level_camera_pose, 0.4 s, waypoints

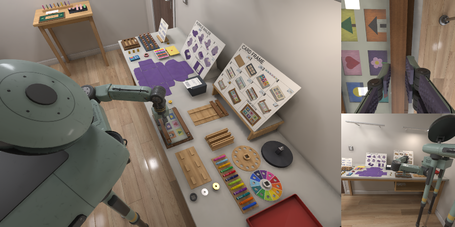R -86 862 624, 0 100 0, -93 0 -38, 21. Base. Camera 920, -3 77 63, 100 4 0
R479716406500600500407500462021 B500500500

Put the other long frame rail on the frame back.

R479716406500600500407500462013
